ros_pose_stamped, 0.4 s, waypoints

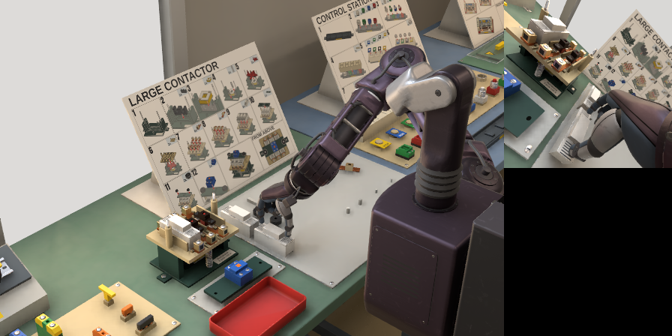R 440 -86 55, 0 0 -100, 100 0 0, 39, tips 13 4 105, 13 75 106, 6 36 61, -9 34 52, -18 33 47. Base. Camera -394 896 979, 58 -63 -52, -74 -67 -1
pose: {position: {x: 0.4403, y: -0.0863, z: 0.0546}, orientation: {x: -0.706, y: -0.708, z: 0.000, w: 0.001}}
gripper: {position: 0.0387}
thumb: {thumb_x: 0.0128, thumb_y: 0.0042, thumb_z: 0.1047}
index: {index_x: 0.0129, index_y: 0.0746, index_z: 0.1057}
middle: {middle_x: 0.0056, middle_y: 0.0365, middle_z: 0.0613}
ring: {ring_x: -0.0086, ring_y: 0.0340, ring_z: 0.0519}
little: {little_x: -0.0185, little_y: 0.0332, little_z: 0.0468}
base: {forward: 0.0000, left: 0.0000, turn_left: 0.000}

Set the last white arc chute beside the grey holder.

pose: {position: {x: 0.4496, y: -0.0700, z: 0.1221}, orientation: {x: -0.705, y: -0.710, z: 0.002, w: -0.001}}
gripper: {position: 0.0386}
thumb: {thumb_x: 0.0122, thumb_y: 0.0034, thumb_z: 0.1047}
index: {index_x: 0.0130, index_y: 0.0743, index_z: 0.1057}
middle: {middle_x: 0.0056, middle_y: 0.0365, middle_z: 0.0616}
ring: {ring_x: -0.0086, ring_y: 0.0340, ring_z: 0.0544}
little: {little_x: -0.0183, little_y: 0.0331, little_z: 0.0469}
base: {forward: 0.0002, left: 0.0001, turn_left: 0.000}
